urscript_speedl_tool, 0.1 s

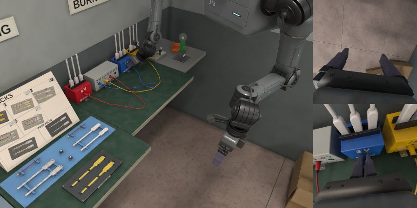R -152 866 1442, -57 72 39, 57 0 82, 11. L 250 731 620, -14 99 7, 56 2 83, 94. Base. Camera 1719, 1 63 77, 100 -2 0

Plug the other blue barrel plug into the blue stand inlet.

speedl(in_tool([0.015, 0.000, 0.012, 0.00, 0.00, 0.00]), a=5) # right
rq_move(255) # right
speedl(in_tool([0.000, 0.000, 0.000, 0.00, 0.00, 0.00]), a=5) # left
rq_move(0) # left
set_base([0.000, 0.000, 0.00])
